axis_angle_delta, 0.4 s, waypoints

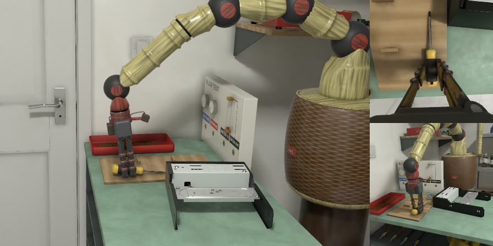R 745 -110 36, -14 0 -99, 2 100 0, 31. Camera 976 1344 620, -27 -92 -27, -96 26 5

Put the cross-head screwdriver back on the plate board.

position: 0.0 0.0 0.0; rotation: -0.09 -1.00 0.03 0.2; gripper: 4.2
